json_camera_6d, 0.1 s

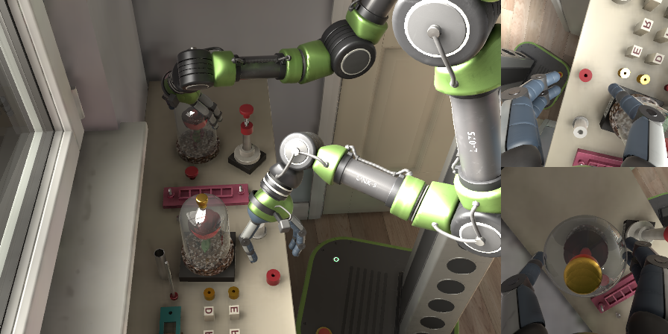R -143 -136 1380, 16 41 90, 89 33 -31, 115, tips 0 -67 145, 12 65 147, -12 65 147. L 49 175 1143, 8 86 50, -97 19 -17, 71, tips 0 45 145, 12 -44 147, -12 -44 147. Base. Camera 1795, -1 -67 -74
{"right": {"position": [-0.143, -0.136, 1.380], "rotation": [0.427, -0.849, 0.312, 0.890, 0.332, -0.313], "gripper": 0.115, "thumb": [0.000, -0.067, 0.145], "index": [0.012, 0.065, 0.147], "middle": [-0.012, 0.065, 0.147]}, "left": {"position": [0.049, 0.175, 1.143], "rotation": [0.242, 0.473, -0.847, -0.967, 0.193, -0.168], "gripper": 0.071, "thumb": [0.000, 0.045, 0.145], "index": [0.012, -0.044, 0.147], "middle": [-0.012, -0.044, 0.147]}, "base": [0.000, 0.000, 0.000]}

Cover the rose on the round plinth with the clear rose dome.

{"right": {"position": [-0.143, -0.138, 1.375], "rotation": [0.429, -0.847, 0.313, 0.889, 0.334, -0.314], "gripper": 0.115, "thumb": [0.000, -0.067, 0.145], "index": [0.012, 0.066, 0.147], "middle": [-0.012, 0.066, 0.147]}, "left": {"position": [0.049, 0.175, 1.143], "rotation": [0.243, 0.473, -0.847, -0.967, 0.193, -0.169], "gripper": 0.072, "thumb": [0.000, 0.045, 0.145], "index": [0.012, -0.044, 0.147], "middle": [-0.012, -0.044, 0.147]}, "base": [0.000, 0.000, 0.000]}
